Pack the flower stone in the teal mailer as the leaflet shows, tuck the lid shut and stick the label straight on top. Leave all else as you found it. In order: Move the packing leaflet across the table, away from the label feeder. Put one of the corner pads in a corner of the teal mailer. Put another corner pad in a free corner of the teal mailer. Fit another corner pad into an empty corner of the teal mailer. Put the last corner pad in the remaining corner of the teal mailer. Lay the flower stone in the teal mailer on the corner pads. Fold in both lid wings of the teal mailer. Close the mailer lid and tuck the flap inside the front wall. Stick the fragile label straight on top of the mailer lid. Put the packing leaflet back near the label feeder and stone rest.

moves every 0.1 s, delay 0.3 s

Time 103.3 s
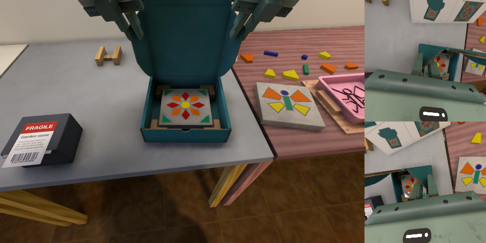C552 R532550352489591540599510504013e596506289 L474550353512591539599489495013e407511295 E500552

R498500498
L500499499500500500497
hold
hold
R500499499500500500500 L500499499500500500500
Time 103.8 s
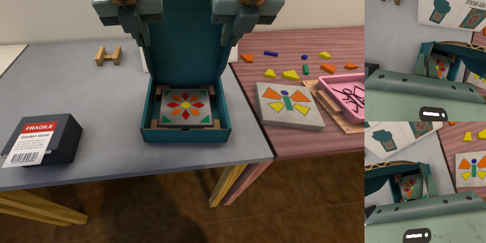C552 R528551349501589545600501497013e591503290 L478551349500589545600497505007e411508295 E500552

R499499499
R497500497501501498500 L502500497502498500500
R495502493504501497500 L503502493505497501500
R497506486511501498500 L502507486511499501500
R500510481516500499500 L502511480516500500500
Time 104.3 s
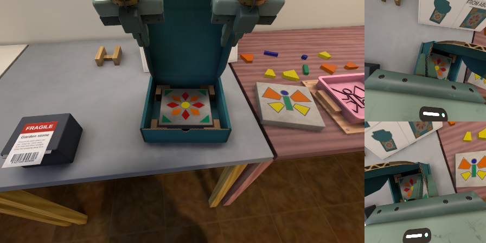C552 R528551349501589545600501497013e591503290 L478551349499589545600498505003e412507295 E500552

R500513479518500500500 L501515478518501500507
R499515480518500500500 L501517479517501500500
R500517481518500500500 L501518480516502501500
R500518483518500500500 L500519482516504503500e506495501
R499516486516499500500e483492504 L501517484515505503500e516481497
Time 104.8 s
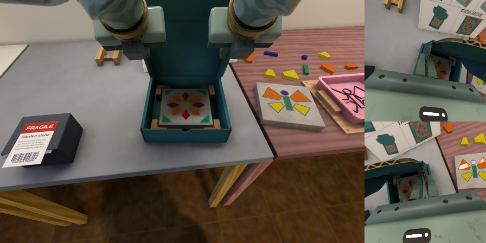C552 R527557340504575566600498496013e594503288 L478556341498573568600497507003e408508294 E500552

R499513489512499500500e475480500 L501514488511504502500e526464491
R500506494507500499500e481483498 L500507493505503502500e520471492
R500501498e492493499 L500502497e507489496
Re498498500
hold
